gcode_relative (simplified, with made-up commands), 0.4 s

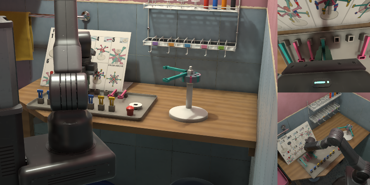R 289 508 37, 4 5 -100, 74 -67 0, 9. Base. Camera -300 -1207 609, 43 85 -31, 90 -45 1

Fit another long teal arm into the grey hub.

G91 G1 X7.5 Y-13.0 Z60.1 A0.0 B0.0 C1.5 S0.0
